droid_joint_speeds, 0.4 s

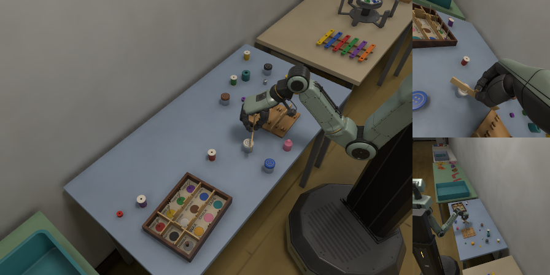R joints 47 8 128 7 -99 -9, 439 -318 103, 0 -1 -100, 83 -56 1, 0, tips 20 47 148, 30 65 149, 8 65 149, -13 51 68. Torso joints 615. Base. Camera 916 355 1025, -25 -59 -77, -90 43 -4

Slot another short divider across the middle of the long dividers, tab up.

[-0.36, 0.25, -0.30, 0.18, 0.05, -0.22, 1.00, 0.000, 0.000, 0.000, 0.000, 0.000, 0.000, 0.000, 0.000, 0.000, 0.000, 0.000, 0.000, 0.000, 0.000, 0.000, 0.000]
